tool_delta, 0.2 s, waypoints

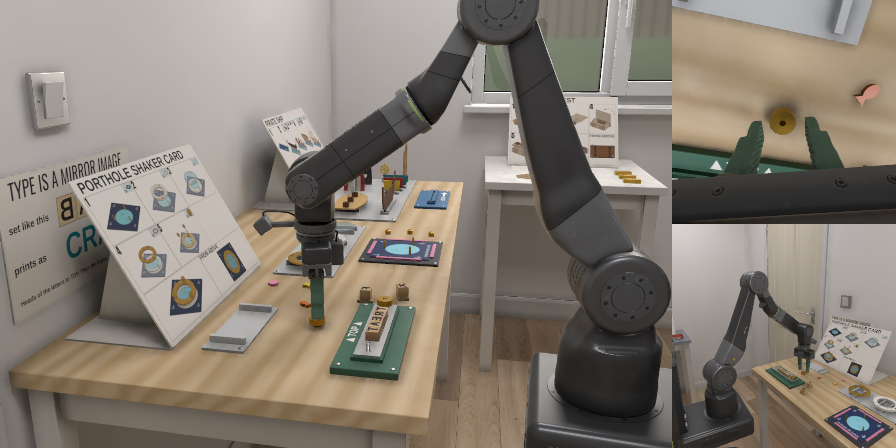R -36 416 1005, 1 100 0, -6 0 100, 40. Base. Camera 452, 0 26 97, 100 1 0

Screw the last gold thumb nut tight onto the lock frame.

R501499519500500495500 B500500500
